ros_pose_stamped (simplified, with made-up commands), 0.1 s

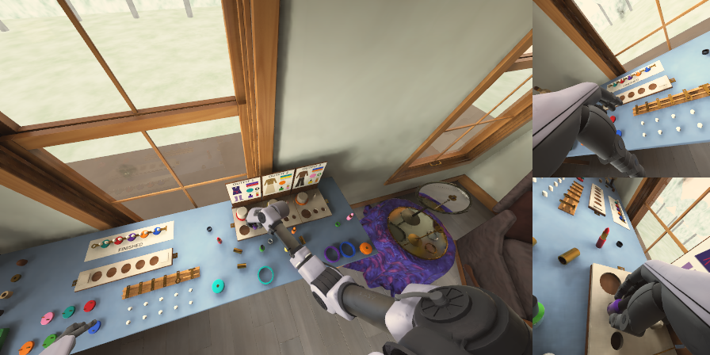R 519 -194 37, 0 2 -100, 77 63 1, 22, tips 15 27 124, 22 64 125, 5 64 125, -12 43 55, -28 40 51. L 430 400 239, 0 0 -100, -100 0 0, 96, tips 15 12 123, 26 -105 124, 5 -106 125, -16 -106 122, -40 -102 103. Base. Camera 219 -43 908, 47 -35 -81, -59 -81 0
right_pose: {position: {x: 0.5194, y: -0.1939, z: 0.0374}, orientation: {x: -0.428, y: -0.904, z: -0.007, w: 0.005}}
right_gripper: {position: 0.0219}
right_thumb: {thumb_x: 0.0152, thumb_y: 0.0271, thumb_z: 0.1243}
right_index: {index_x: 0.0220, index_y: 0.0643, index_z: 0.1251}
right_middle: {middle_x: 0.0050, middle_y: 0.0639, middle_z: 0.1254}
right_ring: {ring_x: -0.0118, ring_y: 0.0434, ring_z: 0.0555}
right_little: {little_x: -0.0277, little_y: 0.0399, little_z: 0.0506}
left_pose: {position: {x: 0.4299, y: 0.3999, z: 0.2389}, orientation: {x: -0.707, y: 0.707, z: 0.000, w: 0.000}}
left_gripper: {position: 0.0960}
left_thumb: {thumb_x: 0.0150, thumb_y: 0.0120, thumb_z: 0.1231}
left_index: {index_x: 0.0259, index_y: -0.1054, index_z: 0.1244}
left_middle: {middle_x: 0.0050, middle_y: -0.1062, middle_z: 0.1253}
left_ring: {ring_x: -0.0161, ring_y: -0.1063, ring_z: 0.1217}
left_little: {little_x: -0.0397, little_y: -0.1020, little_z: 0.1032}
base: {forward: 0.0000, left: 0.0000, turn_left: 0.000}

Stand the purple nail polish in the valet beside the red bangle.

right_pose: {position: {x: 0.5194, y: -0.1938, z: 0.0379}, orientation: {x: -0.428, y: -0.904, z: -0.007, w: 0.005}}
right_gripper: {position: 0.0230}
right_thumb: {thumb_x: 0.0157, thumb_y: 0.0276, thumb_z: 0.1242}
right_index: {index_x: 0.0220, index_y: 0.0658, index_z: 0.1251}
right_middle: {middle_x: 0.0050, middle_y: 0.0653, middle_z: 0.1254}
right_ring: {ring_x: -0.0116, ring_y: 0.0435, ring_z: 0.0555}
right_little: {little_x: -0.0273, little_y: 0.0391, little_z: 0.0513}
